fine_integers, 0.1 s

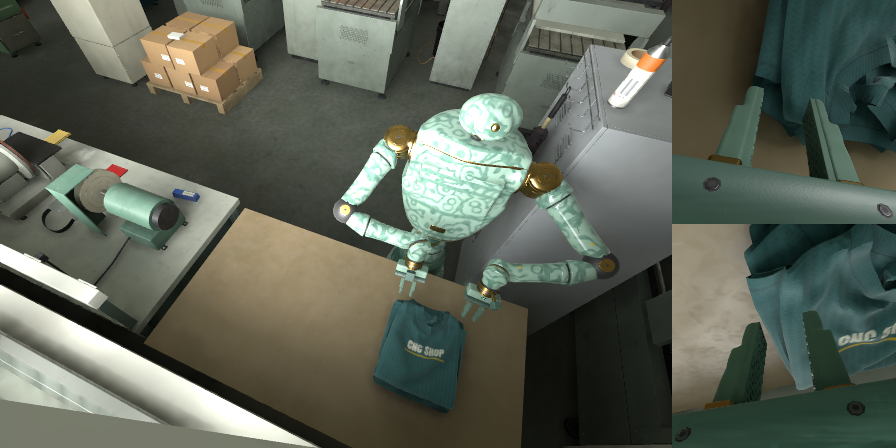R 397 -42 150, 47 8 -88, -1 100 8, 29. L 401 202 149, 47 -7 -88, -1 -100 8, 31. Base. Camera 969 -126 1283, -55 -20 -81, -38 93 2
39750,-4175,14994,67,26483,1094,2875,40057,20197,14945,29717,100,7475,3116,0,0,0

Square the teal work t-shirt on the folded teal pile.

39665,-4137,14841,651,26452,1333,2875,39880,20117,14838,29526,788,7568,3116,7,25,1
